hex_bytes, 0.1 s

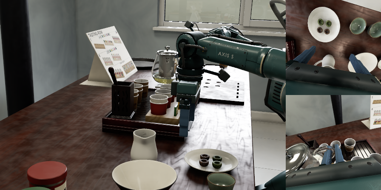R 83 249 1362, -88 42 22, 24 -1 97, 12. L 123 335 911, 0 100 0, -26 0 -97, 110. Base. Camera 476, 1 27 96, 100 -2 0

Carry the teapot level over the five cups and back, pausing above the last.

8058A07FA800800800FF3800800800800800800000800800800
